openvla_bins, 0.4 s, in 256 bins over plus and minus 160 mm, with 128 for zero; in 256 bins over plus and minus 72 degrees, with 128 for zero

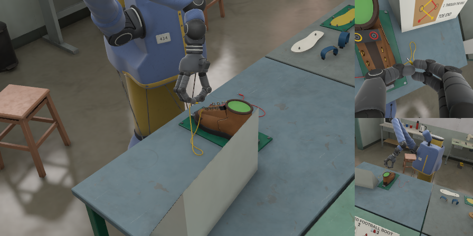R 56 -55 1696, -3 99 14, -86 5 -50, 0, tips 0 -8 159, 15 7 160, -15 5 159. Base. Camera 1911, -9 -80 -59

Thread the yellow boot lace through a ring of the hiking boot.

160 108 160 122 70 123 1 128 128 128 128 128 128 128 128 128 128 128 128
